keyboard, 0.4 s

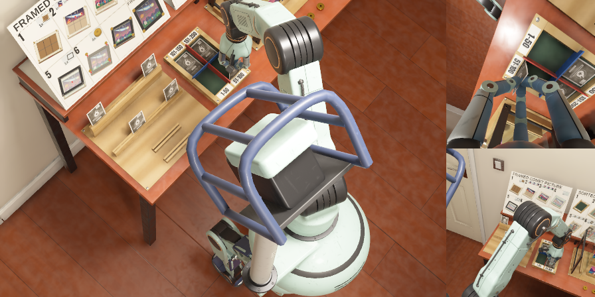R 195 1600 847, 9 99 -7, -74 11 66, 0, tips 0 -8 146, 6 4 145, -6 4 145. Base. Camera 1675, 9 94 34, 99 -10 0

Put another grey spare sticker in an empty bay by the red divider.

> f1 z7 thumb 0 -12 4 index 12 8 5 middle -12 7 5
